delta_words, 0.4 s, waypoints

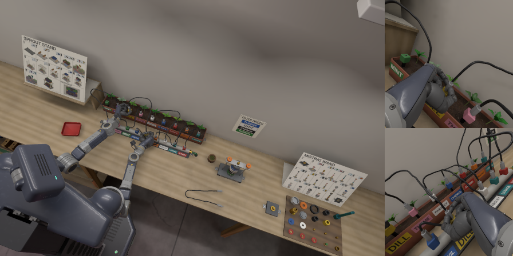R -112 1410 790, -23 36 91, 95 -13 29, 0, tips 22 36 105, 18 57 108, 6 45 62, -10 43 56, -22 42 51. L -232 1352 939, 77 36 53, 53 10 -84, 0, tips 23 -36 104, 18 -57 108, 7 -45 63, -10 -43 56, -22 -41 51. Base. Camera 1471, 13 85 51, 99 -15 0

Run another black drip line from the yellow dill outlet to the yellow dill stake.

R left 1 down 15 near 1 tipnear 1t498519489i505479487m500500501r500500499l500500500 L left 1 down 24 near 2 tipnear 2 tipleft 1 open 1t498479488i505522484m500500500r500500500l501501501 B500500500
